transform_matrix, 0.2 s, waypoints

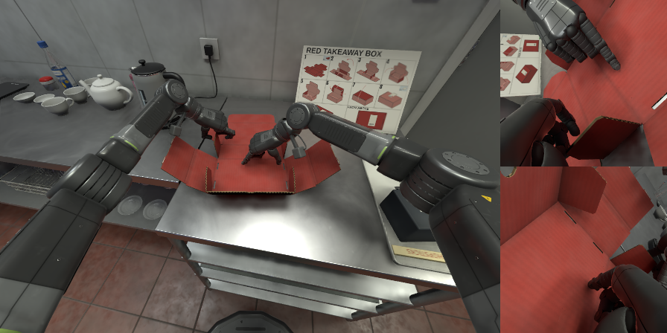R 608 -33 812, 18 -1 -98, 1 100 -1, 75, tips 15 -14 121, 15 108 123, 6 44 74, -10 40 66, -21 39 60. L 704 120 838, 31 -1 -95, 1 100 0, 29, tips 16 -17 107, 16 -77 108, 6 -44 74, -10 -40 66, -22 -39 60. Base. Head 0 38. Camera 151 1 1276, 69 0 -73, 1 -100 0
right matrix: -0.983 0.006 0.182 0.608 0.005 1.000 -0.010 -0.033 -0.182 -0.009 -0.983 0.812; gripper: 0.075; thumb: 0.015 -0.014 0.121; index: 0.015 0.108 0.123; middle: 0.006 0.044 0.074; ring: -0.010 0.040 0.066; little: -0.021 0.039 0.060
left matrix: -0.949 0.006 0.314 0.704 0.005 1.000 -0.006 0.120 -0.314 -0.004 -0.949 0.838; gripper: 0.029; thumb: 0.016 -0.017 0.107; index: 0.016 -0.077 0.108; middle: 0.006 -0.044 0.074; ring: -0.010 -0.040 0.066; little: -0.022 -0.039 0.060
base: 0.000 0.000 0.000
head: 0.006 0.665

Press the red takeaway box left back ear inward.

right matrix: -0.986 0.003 0.169 0.607 0.003 1.000 0.001 -0.035 -0.169 0.001 -0.986 0.805; gripper: 0.059; thumb: 0.019 -0.008 0.123; index: 0.017 0.110 0.121; ring: -0.010 0.040 0.065; little: -0.021 0.039 0.059
left matrix: -0.950 0.006 0.313 0.705 0.005 1.000 -0.006 0.120 -0.313 -0.004 -0.950 0.837; gripper: 0.028; thumb: 0.016 -0.018 0.107; index: 0.017 -0.077 0.108; middle: 0.006 -0.044 0.075; little: -0.021 -0.039 0.060
